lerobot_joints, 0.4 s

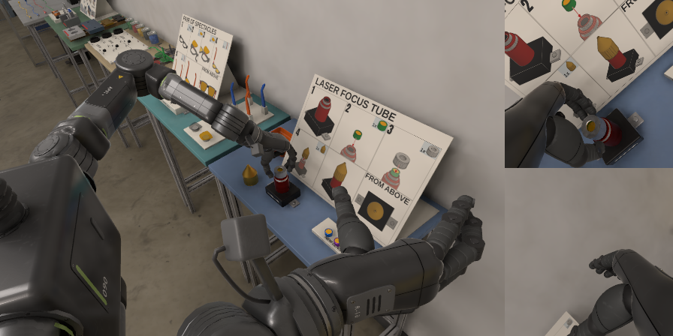R joints 63 62 -22 131 -129 67 -58, 469 -211 472, 59 79 -18, 80 -59 6, 96, tips 15 -12 123, 21 106 124, 4 106 125, -13 107 122, -28 104 102. L joints 103 62 -114 118 51 -63 78, 474 282 99, 0 0 -100, -99 -17 0, 38, tips 15 -20 125, 24 -73 125, 6 -73 125, -10 -40 66, -21 -39 59. Torso joints 325. Base. Camera 297 -415 756, 11 74 -66, 95 -27 -14
{"right_j1.pos": 63.1, "right_j2.pos": 61.9, "right_j3.pos": -22.2, "right_j4.pos": 130.6, "right_j5.pos": -129.0, "right_j6.pos": 66.7, "right_j7.pos": -57.6, "right_grip.pos": 100, "right_thumb_x.pos": 15.0, "right_thumb_y.pos": -12.0, "right_thumb_z.pos": 123.1, "right_index_x.pos": 21.1, "right_index_y.pos": 105.6, "right_index_z.pos": 124.2, "right_middle_x.pos": 4.0, "right_middle_y.pos": 106.3, "right_middle_z.pos": 125.3, "right_ring_x.pos": -12.5, "right_ring_y.pos": 106.7, "right_ring_z.pos": 121.6, "right_little_x.pos": -28.1, "right_little_y.pos": 104.4, "right_little_z.pos": 102.2, "left_j1.pos": 103.0, "left_j2.pos": 62.5, "left_j3.pos": -114.2, "left_j4.pos": 117.5, "left_j5.pos": 51.3, "left_j6.pos": -62.5, "left_j7.pos": 77.6, "left_grip.pos": 40, "left_thumb_x.pos": 15.0, "left_thumb_y.pos": -19.9, "left_thumb_z.pos": 124.6, "left_index_x.pos": 23.9, "left_index_y.pos": -73.5, "left_index_z.pos": 125.4, "left_middle_x.pos": 6.5, "left_middle_y.pos": -73.2, "left_middle_z.pos": 125.0, "left_ring_x.pos": -10.0, "left_ring_y.pos": -40.4, "left_ring_z.pos": 65.7, "left_little_x.pos": -21.3, "left_little_y.pos": -38.6, "left_little_z.pos": 59.1, "t1.pos": 324.7, "forward.pos": 0.0, "left.pos": 0.0, "turn_left.pos": 0.0}

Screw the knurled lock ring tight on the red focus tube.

{"right_j1.pos": 63.3, "right_j2.pos": 61.8, "right_j3.pos": -22.2, "right_j4.pos": 130.5, "right_j5.pos": -128.9, "right_j6.pos": 66.8, "right_j7.pos": -57.6, "right_grip.pos": 100, "right_thumb_x.pos": 14.9, "right_thumb_y.pos": -12.0, "right_thumb_z.pos": 123.1, "right_index_x.pos": 21.1, "right_index_y.pos": 105.6, "right_index_z.pos": 124.2, "right_middle_x.pos": 3.9, "right_middle_y.pos": 106.3, "right_middle_z.pos": 125.3, "right_ring_x.pos": -12.6, "right_ring_y.pos": 106.7, "right_ring_z.pos": 121.6, "right_little_x.pos": -28.2, "right_little_y.pos": 104.3, "right_little_z.pos": 102.2, "left_j1.pos": 99.3, "left_j2.pos": 46.5, "left_j3.pos": -109.8, "left_j4.pos": 109.3, "left_j5.pos": 59.9, "left_j6.pos": -95.6, "left_j7.pos": 124.4, "left_grip.pos": 41, "left_thumb_x.pos": 15.0, "left_thumb_y.pos": -19.8, "left_thumb_z.pos": 124.6, "left_index_x.pos": 23.9, "left_index_y.pos": -74.1, "left_index_z.pos": 125.4, "left_middle_x.pos": 6.5, "left_middle_y.pos": -73.3, "left_middle_z.pos": 124.9, "left_ring_x.pos": -10.2, "left_ring_y.pos": -40.6, "left_ring_z.pos": 65.3, "left_little_x.pos": -20.6, "left_little_y.pos": -38.7, "left_little_z.pos": 58.4, "t1.pos": 324.1, "forward.pos": 0.0, "left.pos": 0.0, "turn_left.pos": 0.0}
